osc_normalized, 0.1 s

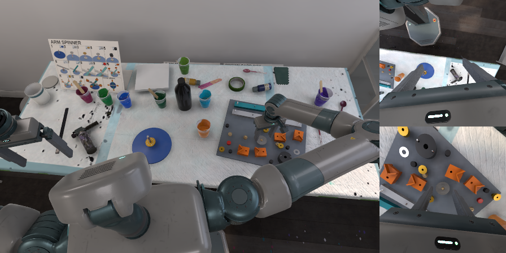R 431 -522 63, -1 1 -100, -6 100 1, 64. L 303 275 485, 0 0 -100, 0 100 0, 128. Base. Camera -55 -139 1098, 51 -3 -86, -18 -98 -7

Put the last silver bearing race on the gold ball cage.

[0.005, 0.001, -0.018, 0.000, 0.000, 0.000, 0.01, 0.000, 0.000, 0.000, 0.000, 0.000, 0.000, -1.00, 0.000, 0.000, 0.000]
